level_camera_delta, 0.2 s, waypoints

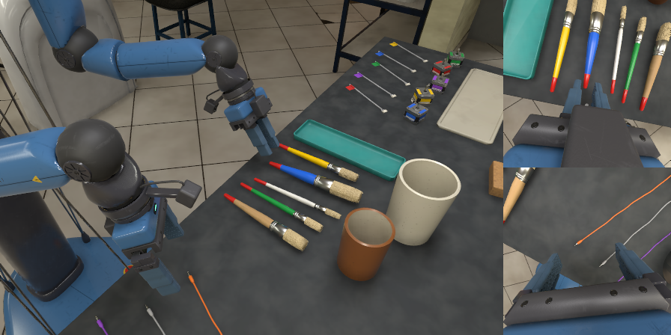R -127 510 326, 28 96 -4, 9 -7 -99, 94. L 36 554 640, 46 84 -30, -55 0 -84, 22. Camera 606, 0 69 72, 100 0 0

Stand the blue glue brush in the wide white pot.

R500500500 L501500500500500500500
